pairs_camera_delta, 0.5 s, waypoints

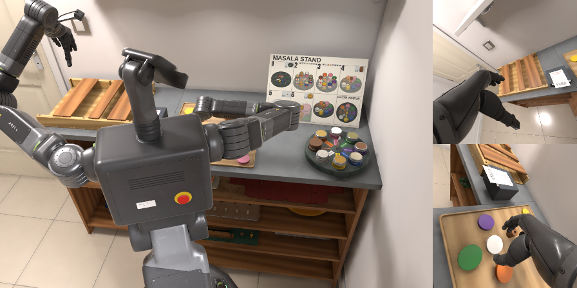R -99 -38 1551, 6 76 64, -50 -53 68, 63, tips 15 8 124, 24 86 125, 6 85 125, -10 41 66, -21 39 59. L -512 -313 1283, 5 75 66, 18 65 -74, 96, tips 15 12 123, 21 -106 124, 4 -106 125, -13 -107 122, -28 -104 102. Base. Camera 1053, -5 -75 -66

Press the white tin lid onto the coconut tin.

R: position x=+2 y=+3 z=+1 grip=-1 thumb thumb_x=+0 thumb_y=+0 thumb_z=+0 index index_x=+0 index_y=+0 index_z=+0 middle middle_x=+0 middle_y=+1 middle_z=+0 ring ring_x=+0 ring_y=+0 ring_z=+0 little little_x=+0 little_y=+0 little_z=+0 | L: position x=+0 y=+0 z=+0 | base forward=+0 left=+0 turn_left=+0.0
